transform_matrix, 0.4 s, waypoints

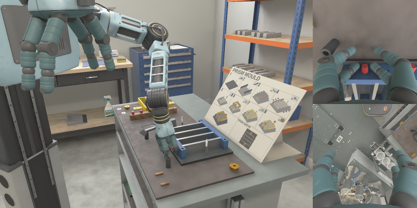R 429 -195 456, 0 0 -100, 0 100 0, 112, tips 19 -66 131, 19 66 131, -19 66 131, -19 -66 131. L 377 253 38, 11 11 -99, -71 70 0, 34, tips 18 25 131, 19 -25 132, -19 -19 130, -19 19 130. Base. Camera 709 -457 539, -44 82 -37, 89 46 -3
right matrix: -1.000 0.002 0.002 0.429 0.002 1.000 -0.001 -0.195 -0.002 -0.001 -1.000 0.456; gripper: 0.112; thumb: 0.019 -0.066 0.131; index: 0.019 0.066 0.131; middle: -0.019 0.066 0.131; ring: -0.019 -0.066 0.131
left matrix: -0.692 -0.714 0.108 0.377 -0.705 0.700 0.112 0.253 -0.156 0.002 -0.988 0.038; gripper: 0.034; thumb: 0.018 0.025 0.131; index: 0.019 -0.025 0.132; middle: -0.019 -0.019 0.130; ring: -0.019 0.019 0.130
base: 0.000 0.000 0.000

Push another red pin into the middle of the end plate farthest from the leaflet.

right matrix: -1.000 0.002 0.001 0.429 0.002 1.000 0.001 -0.195 -0.001 0.001 -1.000 0.456
left matrix: -0.689 -0.715 0.115 0.375 -0.705 0.699 0.120 0.252 -0.167 0.002 -0.986 0.046; gripper: 0.033; index: 0.019 -0.025 0.131; middle: -0.019 -0.023 0.131; ring: -0.019 0.024 0.131
